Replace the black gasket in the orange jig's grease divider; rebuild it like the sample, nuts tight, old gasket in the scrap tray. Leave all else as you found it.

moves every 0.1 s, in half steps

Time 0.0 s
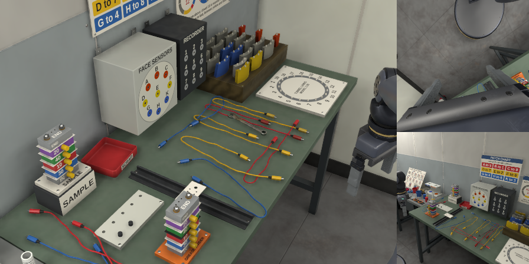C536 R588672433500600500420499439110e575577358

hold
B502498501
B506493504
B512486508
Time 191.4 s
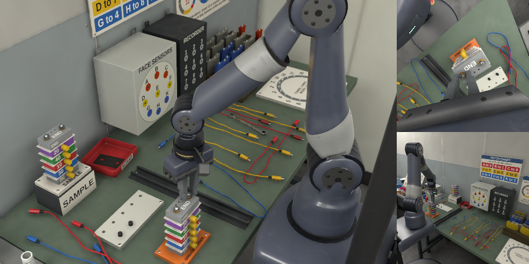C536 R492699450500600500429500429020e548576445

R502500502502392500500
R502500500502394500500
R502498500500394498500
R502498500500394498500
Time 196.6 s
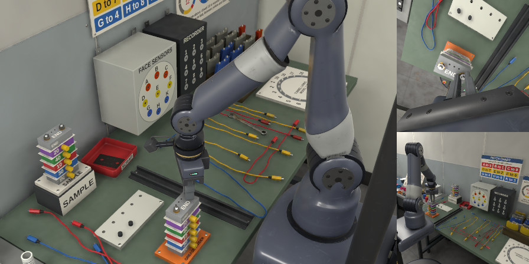C536 R492699450500600500479500598012e547576445

R500500500500500500510
R500500502500500500508
hold
hold
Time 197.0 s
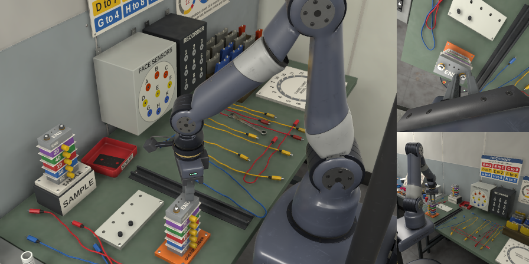C536 R492699451500600500479500598020e547576445

R502500500500492500500
R502500500500454500500
R502500500500416500500
R502498500500398500500
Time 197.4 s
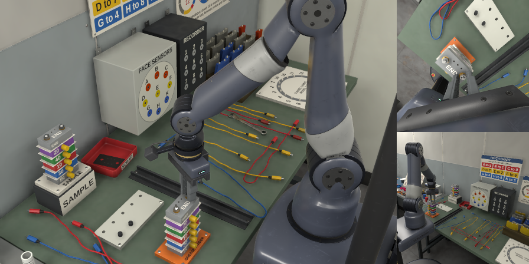C536 R492699450500600500440500580020e547576445

R502498500500396500500
R502500500500392500500
R502500502500392500500
R502498502500394500500
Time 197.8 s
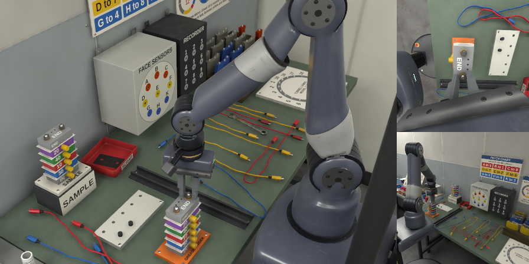C536 R492699451500600500401500512020e547576445

R500498500500392500500
R500500500500394500500
R502500500500394500500
R502500500502394500500
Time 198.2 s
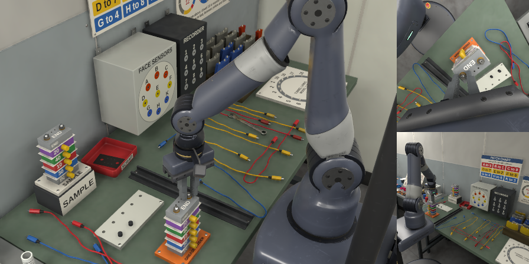C536 R492699450500600500422500437020e548576445

R502500500502392500500
R500498502500392498500
R500498502500394498500
R502500500500396500500
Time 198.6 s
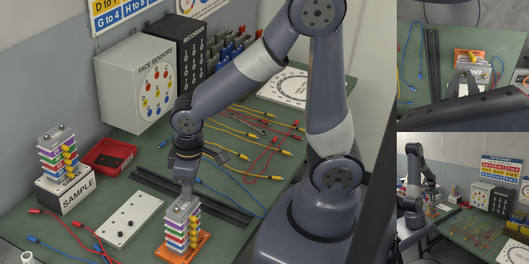C536 R492699451500600500491500400020e547576445

R502500500500394500500
R502500500500392500500
R502500500502392500500
R502498500502392500500
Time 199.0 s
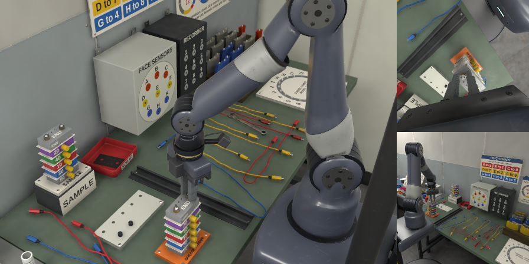C536 R492699450500600500558500419020e547576445

R500498502500392500500
R500500502500392500500
R502500500500396500500
R502498500500394500500
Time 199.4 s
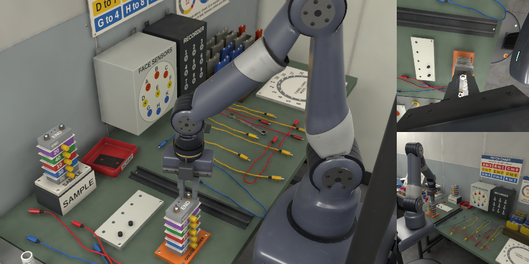C536 R492699450500600500600500495020e547576445

R502498500502392500500
R502500502502392500500
R502500500500402500500
R500500500500438500500
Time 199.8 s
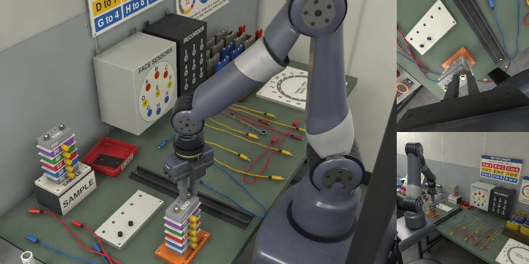C536 R492699450500600500577500564020e547576445

hold
R502498502500496500500
R502498502500500500480
hold
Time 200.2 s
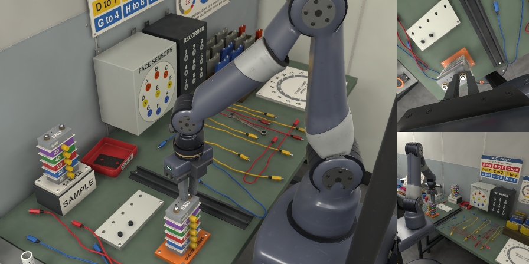C536 R492699451500600500574500567014e548576445

hold
hold
R502500500500508500500
R502500500500544500500
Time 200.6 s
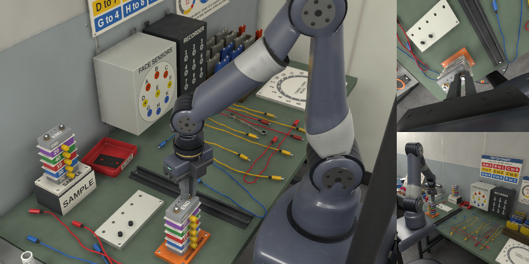C536 R492699451500600500578500562012e548576445

R502500500500584500500
R502500500500602500500
R502500500500606500500
R500500500498606502500
